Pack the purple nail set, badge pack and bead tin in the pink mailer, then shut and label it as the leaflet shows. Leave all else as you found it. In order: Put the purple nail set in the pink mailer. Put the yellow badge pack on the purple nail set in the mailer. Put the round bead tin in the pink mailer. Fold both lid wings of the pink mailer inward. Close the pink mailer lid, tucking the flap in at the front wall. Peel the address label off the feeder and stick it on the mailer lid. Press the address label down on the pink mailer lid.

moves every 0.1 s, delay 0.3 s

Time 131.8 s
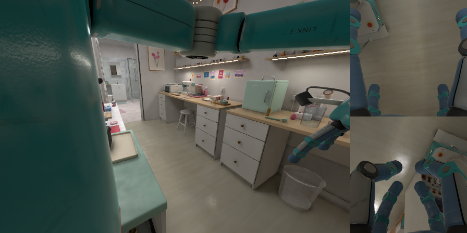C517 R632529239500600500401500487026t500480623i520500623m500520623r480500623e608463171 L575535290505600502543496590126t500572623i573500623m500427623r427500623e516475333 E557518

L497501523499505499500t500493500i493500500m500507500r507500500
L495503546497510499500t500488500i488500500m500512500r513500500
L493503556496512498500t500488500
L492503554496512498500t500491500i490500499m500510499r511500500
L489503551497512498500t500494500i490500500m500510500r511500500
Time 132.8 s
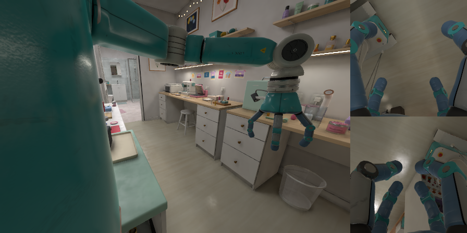C517 R632529239500600500401500487026t500480623i520500623m500520623r480500623e608463171 L570538326508599491566501575095t500555624i553500624m500447624r449500623e498477348 E557518

L470502545497511497500t500492500i488500500m500512500r512500500
L467502543497511497500t500492500i489500500m500511500r505500500
L464502541497511497500t500490500i494500500m500506500r505500500
L461502539497511497500t500488500i496500500m500504500
L459501536498511497500t500497499i494500498m500506498r507500498
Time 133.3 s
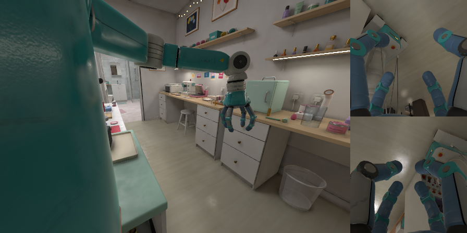C517 R632529239500600500401500487026t500480623i520500623m500520623r480500623e608463171 L554541354512598483582501557066t500544624i535500624m500465624r466500623e476479357 E557518

L457501533498511496500t500491497i483500495m500516495r517500495
L456501531497511496500t500497499i496500499m500504499r503500499
L454502529497511496500t500489498i491500497m500509497r509500497
L452501526498510496500t500500501i509500502m500492502r491500502
L450501523498510496500i508500502r492500502
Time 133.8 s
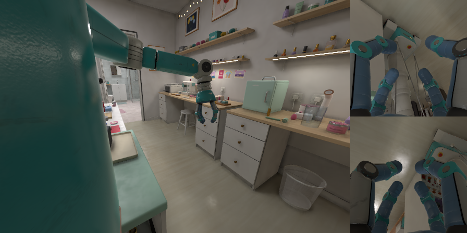C517 R632529239500600500401500487026t500480623i520500623m500520623r480500623e608463171 L532542373514596475592497540041t500532622i523500621m500477621r477500621e458479360 E557518

L449500521498510496500
L448501518498510496500
L447501515498510496500
L446501513498510496500
L446500510498510495500
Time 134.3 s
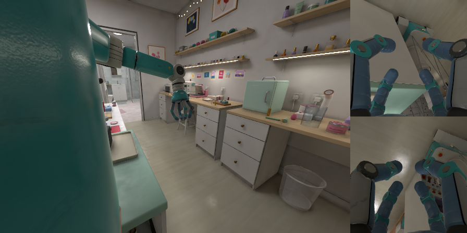C517 R632529239500600500401500487026t500480623i520500623m500520623r480500623e608463171 L508543385516594469597491524048t500531623i530500623m500470623r470500623e445477359 E557518

L446500507498509495500
L446500504498509495500
L445500502498509495500
L445500499498509495500
L445500496498509496500
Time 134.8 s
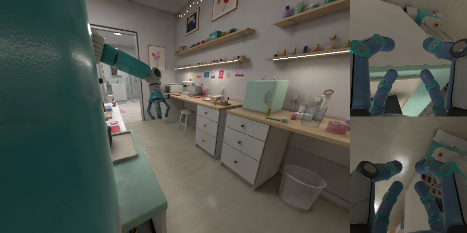C517 R632529239500600500401500487026t500480623i520500623m500520623r480500623e608463171 L476544391518591462598482505049t500531623i531500623m500469623r469500623e428472355 E557518

L445499494498509496500
L446499492498509495500
L446499489498508495500
L447500487498508495500
L447500485498508494500
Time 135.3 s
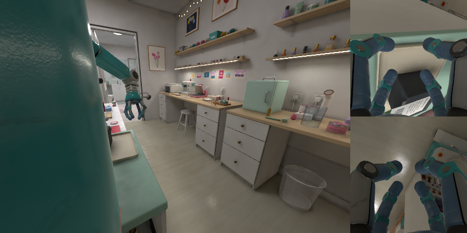C517 R632529239500600500401500487026t500480623i520500623m500520623r480500623e608463171 L450544390519588456596474491049t500531623i531500623m500469623r469500623e420467351 E557518

L447499483498508494500
L447499482498508495500
L452499482498508495500
L470499489499505497500
hold
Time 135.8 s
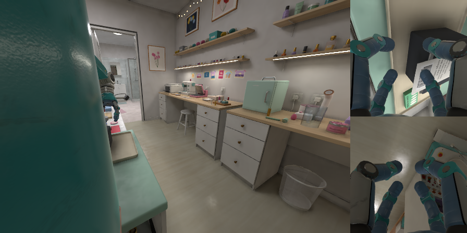C517 R632529239500600500401500487026t500480623i520500623m500520623r480500623e608463171 L418545381522584450590463477049t500531623i531500623m500469623r469500623e414462347 E557518

L499499499
hold
L500500498500501500500
L503502492500502500500
L507505485500503500500
